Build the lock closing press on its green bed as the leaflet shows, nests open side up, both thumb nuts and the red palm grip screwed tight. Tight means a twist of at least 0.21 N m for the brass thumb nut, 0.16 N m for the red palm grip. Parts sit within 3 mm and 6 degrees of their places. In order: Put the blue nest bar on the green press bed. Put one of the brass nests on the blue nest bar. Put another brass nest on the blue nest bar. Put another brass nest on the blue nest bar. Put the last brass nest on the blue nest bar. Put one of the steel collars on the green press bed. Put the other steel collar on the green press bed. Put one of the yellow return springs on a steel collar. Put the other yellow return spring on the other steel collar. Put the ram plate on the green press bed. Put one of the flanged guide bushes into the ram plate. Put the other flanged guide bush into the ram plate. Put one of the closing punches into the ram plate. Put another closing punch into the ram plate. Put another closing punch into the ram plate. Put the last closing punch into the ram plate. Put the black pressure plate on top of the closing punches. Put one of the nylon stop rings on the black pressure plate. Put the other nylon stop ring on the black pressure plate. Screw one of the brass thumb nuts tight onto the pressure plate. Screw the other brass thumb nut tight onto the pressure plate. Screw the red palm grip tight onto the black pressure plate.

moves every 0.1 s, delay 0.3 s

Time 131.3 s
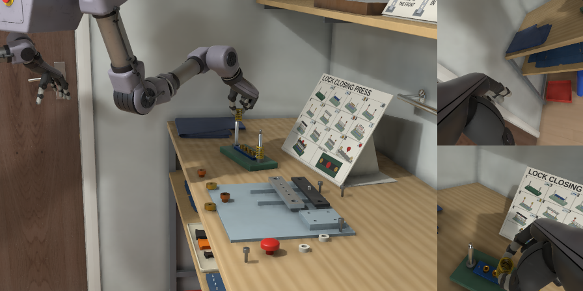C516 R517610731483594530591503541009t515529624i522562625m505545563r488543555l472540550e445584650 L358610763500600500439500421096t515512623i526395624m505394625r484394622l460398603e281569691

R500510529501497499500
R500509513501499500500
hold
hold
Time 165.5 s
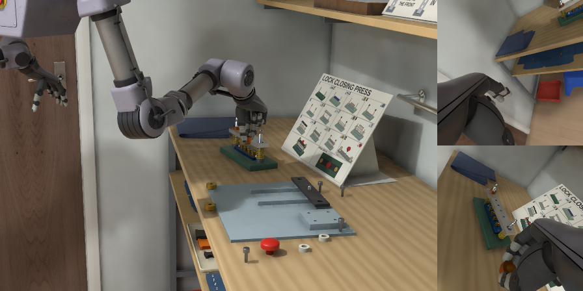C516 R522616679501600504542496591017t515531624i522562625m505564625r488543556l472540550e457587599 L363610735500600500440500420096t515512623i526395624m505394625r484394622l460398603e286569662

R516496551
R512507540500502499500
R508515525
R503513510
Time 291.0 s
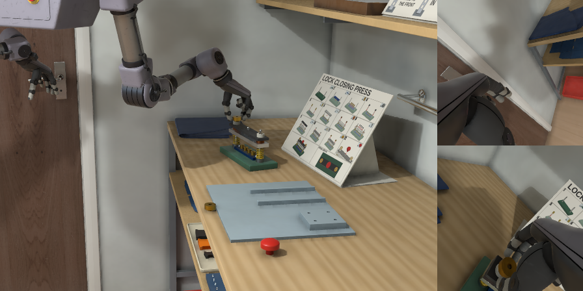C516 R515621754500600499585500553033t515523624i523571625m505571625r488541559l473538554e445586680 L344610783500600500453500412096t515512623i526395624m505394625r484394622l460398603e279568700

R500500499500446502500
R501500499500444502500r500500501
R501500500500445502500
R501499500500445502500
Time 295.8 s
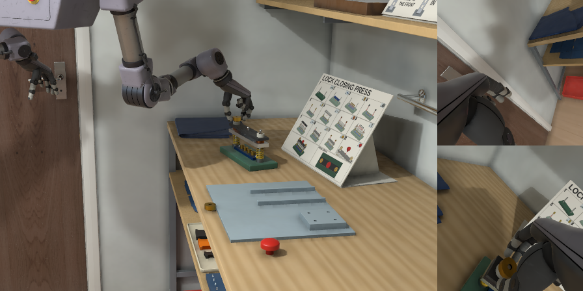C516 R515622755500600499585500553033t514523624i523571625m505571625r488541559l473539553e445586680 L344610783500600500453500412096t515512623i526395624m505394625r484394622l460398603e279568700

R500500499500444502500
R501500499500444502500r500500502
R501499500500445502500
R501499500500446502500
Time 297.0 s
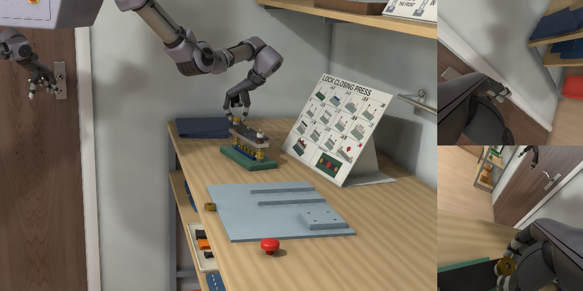C516 R516621754501600501407500536025t515526625i522567626m505565626r489540566l473538559e483565693 L344610783500600500453500412096t515512623i526395624m505394625r484394622l460398603e279569699

Rt505534486i498481494m500482492l500500497
Rm500482492r500500497
Rr500500497l500500498
R500500500500501500500l500500498
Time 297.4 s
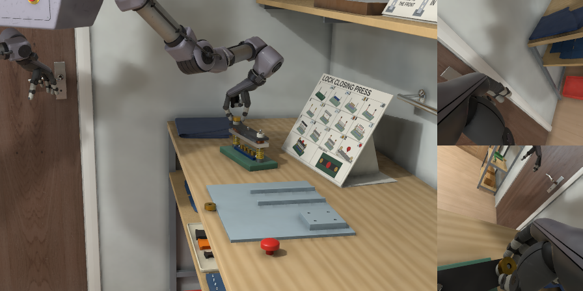C516 R516622754500600500406500534021t514529624i522566625m505565625r489540564l473538557e483564694 L344610783500600500453500412096t515512623i526395624m505394625r484394622l460398603e279568700

R500500500500506500500t506534485r500500497l500500498
R500499499500512500500
R500499499500518500500r500501497l500501498
R500500500500524500500
R500500500500527500500
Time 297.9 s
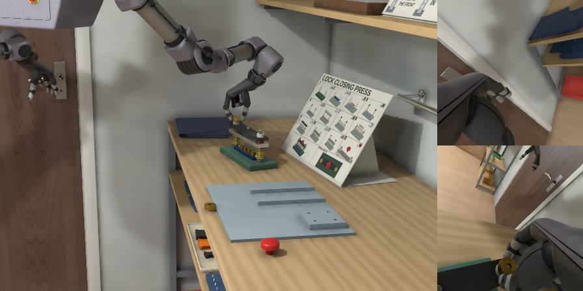C516 R516622754500600500407500538021t514529624i522566625m505564625r489540560l473538555e483565693 L344610783500600500453500412096t515512623i526395624m505394625r484394622l460398603e279568700

R499500500500528500500r500501498l500501498
R499500500500527500500
R500500500501526500500
R500500500501520500500
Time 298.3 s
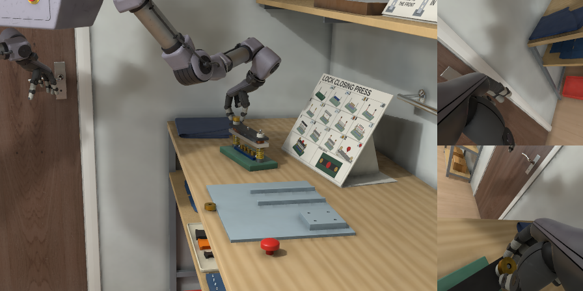C516 R516622754500600499424500565021t513529624i522566625m505565625r488541558l473539553e481571683 L344610783500600500453500412096t515512623i526395624m505394625r484394622l460398603e279568700

R500499500500513499500t509534485r500501500l500501500
R500499500500510499500
R500500500500509500500
R500500500500509500500
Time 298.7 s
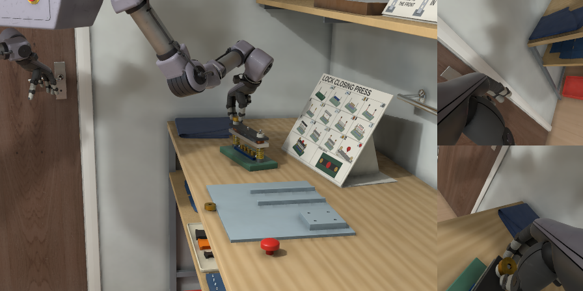C516 R516622754500600500451500587021t511529624i522565625m505565625r488542556l472540551e478577674 L344610783500600500453500412096t515512623i526395624m505394625r484394622l460398603e279568700

R500499500500509500500t510534485
R500499500500509500500
R500500500500510500500
R500500500500510499500
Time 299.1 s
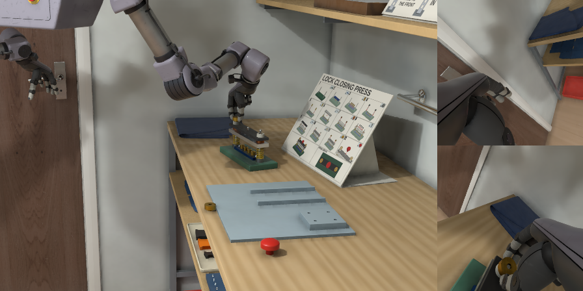C516 R516622754500600500464500593021t512529624i522565625m505565625r488543556l472540551e475579671 L344610783500600500453500412096t515512623i526395624m505394625r484394622l460398603e279568700

R499499500500509499500
R499499500500509500500t511534485
R500500500500510500500
R500500500500510500500
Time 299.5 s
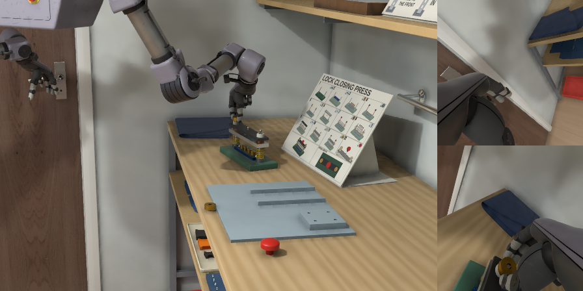C516 R516621754500600500477500597021t512529624i522565625m505565625r488543556l472540551e473580669 L344610783500600500453500412096t515512623i526395624m505394625r484394622l460398603e279568700

R498500500500510500500
R498500500500509500500
R500500500500497500500
hold
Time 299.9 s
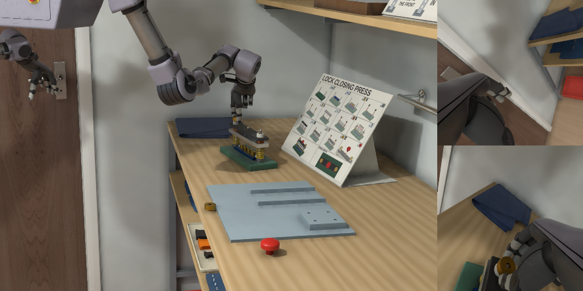C516 R516621754500600500488500599020t514529624i522566625m505563625r488543556l472540551e471582668 L344610783500600500453500412096t515512623i526395624m505394625r484394622l460398603e279568700

hold
Ri498481493m500487493
hold
R498500500500504501500
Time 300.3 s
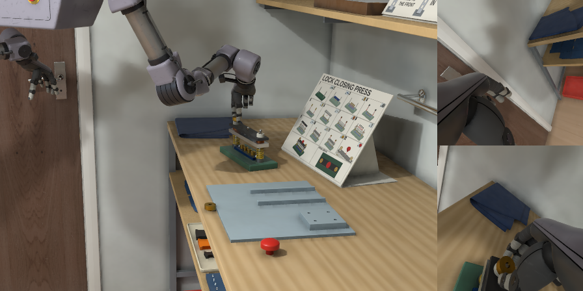C516 R516621754501600500490500599020t515529624i522566625m505562625r488543556l472540551e471582668 L344610783500600500453500412096t515512623i526395624m505394625r484394622l460398603e279568700

R498500500500512501500
R498500500500516500500
R499500500500510500500
hold
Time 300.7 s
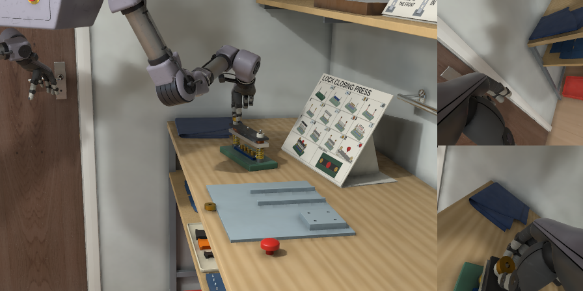C516 R516621754500600500494500600020t515529624i522566625m505562624r488543556l472540551e471582667 L344610783500600500453500412096t515512623i526395624m505394625r484394622l460398603e279568700

hold
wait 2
R499500501500504500500
R499500501500506500500
hold
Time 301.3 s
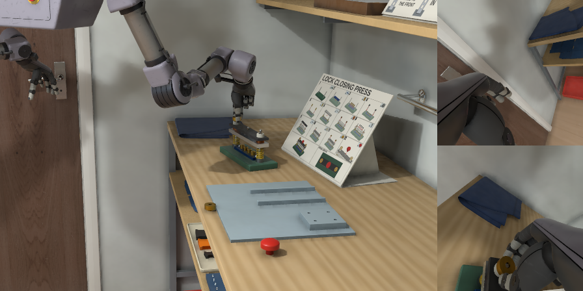C516 R516621754500600500505500600020t514529624i522566625m505562624r488543556l472540551e468583667 L344610783500600500453500412096t515512623i526395624m505394625r484394622l460398603e279568700

hold
Rt511534485m500487495
hold
hold
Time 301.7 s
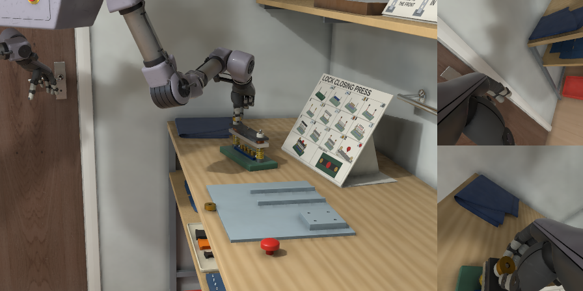C516 R516622754500600500510500600020t513529624i522566625m505562624r488543556l472540551e467584667 L344610783500600500453500412096t515512623i526395624m505394625r484394622l460398603e279568700

R499500500499500500500t506518494i499490497m500493497
R499500500499499500500t499500500i500499500m500500499
Rt500499500i500501500
R499500500m500501500
Rt501500500i500501500
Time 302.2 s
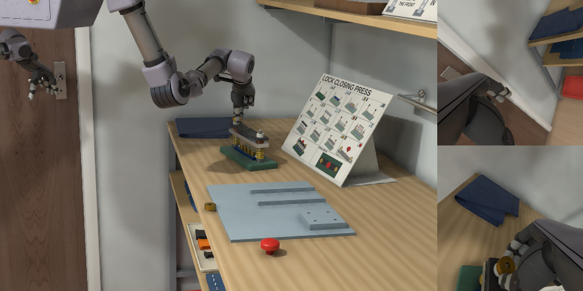C516 R516621754500600500509500600021t514529624i522566625m505563625r488543556l472540551e467584667 L344610783500600500453500412096t515512623i526395624m505394625r484394622l460398603e279568700

Ri500501500m500501500
Rt501496500i500505500m500505500
Rt502495500m500507500r500498505l500498504
Rt502495500r500499505l501497505
Rt501499500i500500499m500502501r500499505l501498506
Ri500498500r500499505l500499505
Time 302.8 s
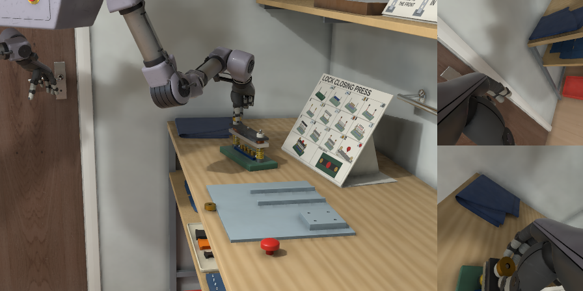C516 R516621754500600500509500600025t513526624i522568625m505565625r488543556l472540551e467584667 L344610783500600500453500412096t515512623i526395624m505394625r484394622l460398603e279568700

R500501500t500502500r500499505
Rr500499504
hold
hold
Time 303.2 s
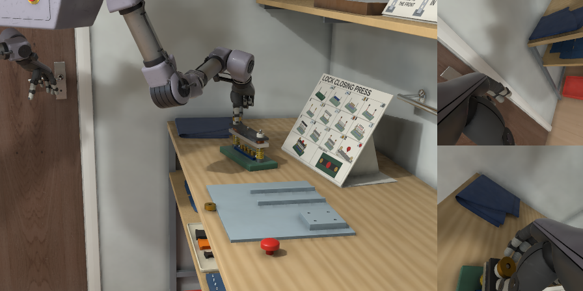C516 R516621754500600500509500600034t515522624i523572625m505571625r489541562l473538558e467584667 L344610783500600500453500412096t515512623i526395624m505394625r484394622l460398603e279568700

R500492500t500497500i500503500m500503500
R500485500
R501481501m500503500
R501483500
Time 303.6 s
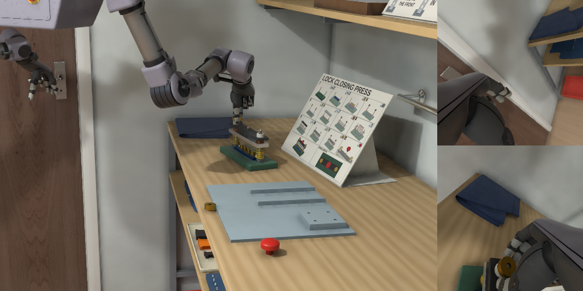C516 R516622754500600500509500600032t515523624i523571625m505570626r489540566l473538559e466584667 L344610783500600500453500412096t515512623i526395624m505394625r484394622l460398603e279568700

R500489500
hold
hold
hold
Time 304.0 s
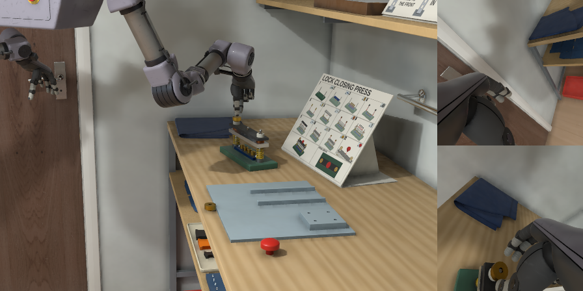C516 R516615754500600500509500600038t515520624i523573625m505574626r489540566l473538559e468583667 L344610783500600500453500412096t515512623i526395624m505394625r484394622l460398603e279568700

B499498501
B494492504
B487484509
B481475514
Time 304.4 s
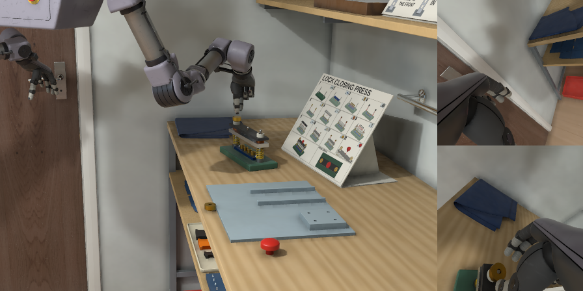C516 R516614754500600500509500600038t515520624i523574625m505574626r489540566l473538559e468583667 L344610783500600500453500412096t515512623i526395624m505394625r484394622l460398603e279568700

B475468519
B470460523
R501500498 B466455526
B462451529
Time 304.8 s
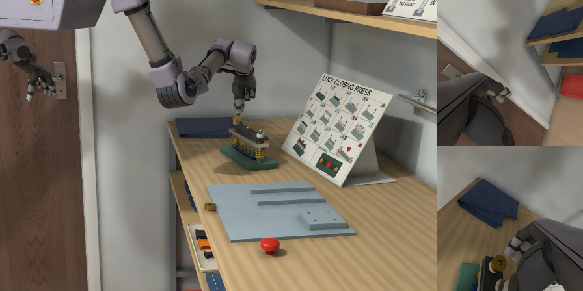C516 R517614751500600499506501600038t515520624i523574625m505574626r489540566l473538559e472583663 L344610775500600500455500411096t515512623i526395624m505394625r484394622l460398603e282568690

B460448530
B459446531
B459445531
B460446531
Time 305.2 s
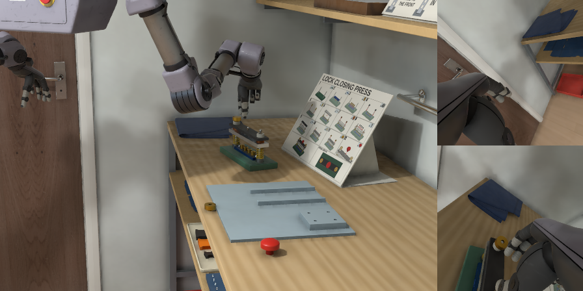C516 R521614738500600499498501600038t515520624i523574625m505574626r489540566l473538559e482583648 L347610747500600500463500407096t515512623i526395624m505394625r484394622l460398603e291568661

B463450529
B466454527
B470460523
B474467519
